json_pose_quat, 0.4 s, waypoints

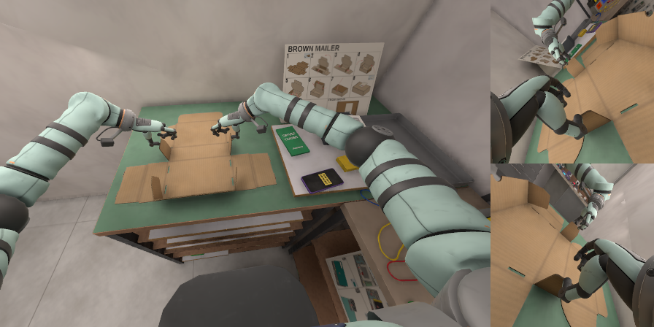R 594 -8 74, 3 20 -98, 15 97 20, 25, tips 12 14 90, 13 67 92, 5 37 62. L 593 196 75, 4 -20 -98, -19 96 -20, 26, tips 12 -13 90, 13 -66 91, 5 -37 63. Base. Head -8 44. Camera 156 -11 503, 59 -10 -80, -14 -99 2
{"right": {"position": [0.594, -0.008, 0.074], "rotation": [0.009, 0.078, 0.992, 0.102], "gripper": 0.025, "thumb": [0.012, 0.014, 0.090], "index": [0.013, 0.067, 0.092], "middle": [0.005, 0.037, 0.062]}, "left": {"position": [0.593, 0.196, 0.075], "rotation": [0.011, -0.096, 0.990, -0.101], "gripper": 0.026, "thumb": [0.012, -0.013, 0.090], "index": [0.013, -0.066, 0.091], "middle": [0.005, -0.037, 0.063]}, "base": [0.000, 0.000, 0.000], "head": [-0.138, 0.766]}

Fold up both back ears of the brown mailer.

{"right": {"position": [0.594, 0.035, 0.048], "rotation": [0.008, 0.079, 0.991, 0.105], "gripper": 0.008, "thumb": [0.014, 0.025, 0.088], "index": [0.015, 0.055, 0.088], "middle": [0.005, 0.037, 0.059]}, "left": {"position": [0.594, 0.154, 0.047], "rotation": [0.008, -0.096, 0.990, -0.105], "gripper": 0.004, "thumb": [0.014, -0.028, 0.087], "index": [0.016, -0.049, 0.086], "middle": [0.005, -0.037, 0.058]}, "head": [-0.136, 0.767]}
